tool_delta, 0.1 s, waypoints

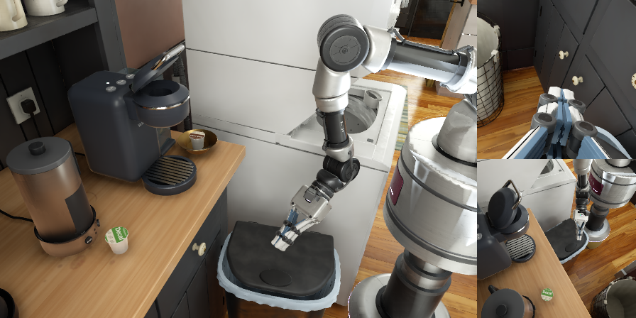R 115 730 635, -62 62 -49, -63 -2 78, 0. Camera 1573, 0 59 81, 100 0 0

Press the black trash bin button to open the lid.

R424511556486484516501
